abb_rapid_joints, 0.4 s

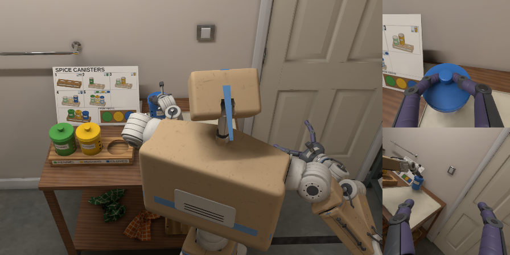R joints -19 48 8 141 -28 -3 119, 358 -180 374, 66 75 -7, 70 -57 43, 126, tips 0 -74 146, 0 74 147. L joints 24 -2 10 82 37 -39 74, 572 480 189, 69 52 -50, 60 -80 0, 21, tips 0 18 146, 0 -19 147. Torso joints 599. Base. Camera -784 -208 1457, 67 25 -70, 37 -93 1
T_ROB_R: MoveAbsJ [-19.2,47.8,7.9,141.5,-28.4,-2.7,119.4], vmax, fine, tool0;
T_ROB_R: g_MoveTo 126.1;
T_ROB_R: Set_thumb [0.0,-74.4,146.1];
T_ROB_R: Set_index [0.0,73.6,146.7];
T_ROB_L: MoveAbsJ [23.6,-2.2,10.1,81.7,36.7,-38.6,74.4], vmax, fine, tool0;
T_ROB_L: g_MoveTo 20.6;
T_ROB_L: Set_thumb [0.0,18.5,145.6];
T_ROB_L: Set_index [0.0,-18.7,146.5];
Set_torso [599.4];
Set_base [0.0,0.0,0.0];

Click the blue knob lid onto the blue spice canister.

T_ROB_R: MoveAbsJ [-19.5,47.7,8.1,141.6,-28.3,-2.6,119.3], vmax, fine, tool0;
T_ROB_L: MoveAbsJ [16.6,-2.3,8.8,102.0,38.9,-51.6,65.6], vmax, fine, tool0;
T_ROB_L: g_MoveTo 5.9;
T_ROB_L: Set_thumb [0.0,-7.8,133.1];
T_ROB_L: Set_index [0.0,18.5,126.6];
Set_base [-0.1,0.2,0.0];
